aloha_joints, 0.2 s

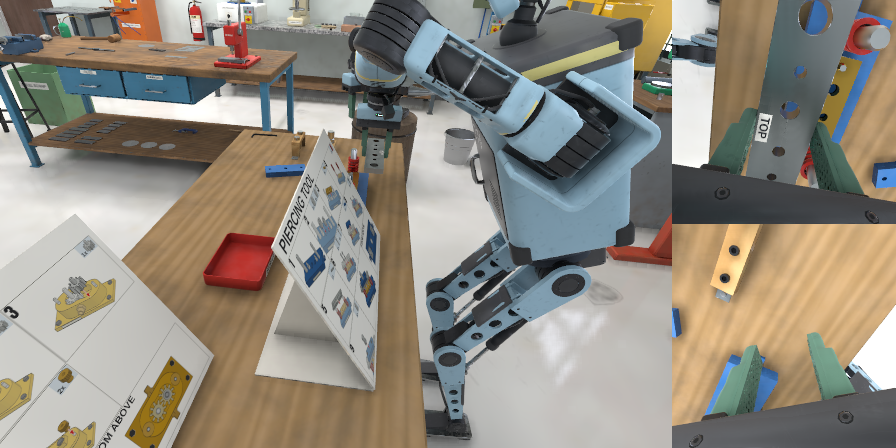R joints 115 64 -82 119 -85 98 -75, 428 -304 1011, 0 0 -100, -76 -64 0, 42. L joints 140 1 -109 105 -67 68 5, 363 -56 988, -1 1 -100, 100 1 -1, 48. Torso joints 433. Base. Camera 372 885 1380, 7 -83 -56, -99 -12 5
[2.443, 0.024, -1.904, 1.835, -1.172, 1.178, 0.086, 0.43, 2.015, 1.111, -1.437, 2.072, -1.485, 1.705, -1.303, 0.38, 0.433, 0.000, 0.000, 0.000]

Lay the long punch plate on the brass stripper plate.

[2.442, 0.024, -1.904, 1.839, -1.174, 1.176, 0.090, 0.34, 2.015, 1.112, -1.437, 2.073, -1.485, 1.704, -1.303, 0.38, 0.433, 0.000, 0.000, 0.000]
